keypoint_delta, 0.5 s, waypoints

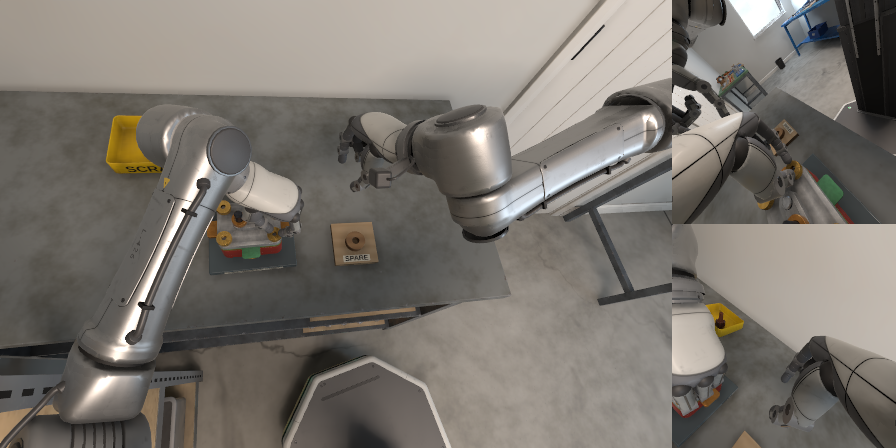R 91 458 300, -17 99 -3, -35 -3 94, 23, tips 14 24 134, 16 78 136, 7 47 80, -11 44 71. L -24 545 225, 1 100 1, -100 1 6, 0, tips 17 -39 131, 22 -63 132, 7 -47 73, -11 -45 65. Base. Camera 1506, 14 91 40, 99 -15 0

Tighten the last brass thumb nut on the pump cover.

R498500499499500504502500496t500500500i500500500m500500499r500500500 L497508496467499500533499495t496522503i494482503m500500506r500502506 B500500501
